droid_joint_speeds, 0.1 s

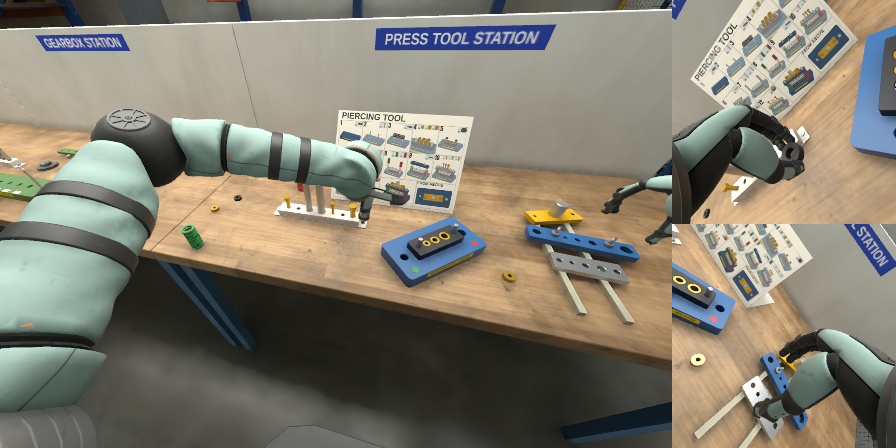R joints 67 87 -46 89 114 -74 26, 562 -403 221, 0 0 -100, 97 26 0, 64, tips 13 1 104, 20 78 105, 6 78 105. L joints 106 46 -94 95 87 -76 105, 581 70 141, 0 1 -100, -100 -3 0, 22, tips 13 -22 104, 20 -56 106, 5 -56 105. Torso joints 246. Base. Camera 143 20 517, 70 20 -68, 24 -97 -3

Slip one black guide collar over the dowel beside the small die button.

[-0.02, 0.00, 0.00, 0.01, -0.01, 0.02, 0.00, 0.20, 0.000, 0.000, 0.000, 0.000, 0.000, 0.000, 0.000, 0.000, 0.000, 0.20, -0.67, -0.17, -0.49, 0.06, 0.20, 0.03, 0.91, 0.000, 0.000, 0.000, 0.000, 0.000, 0.000, 0.000, 0.000, 0.000, 0.007, 0.000, 0.000, 0.00]
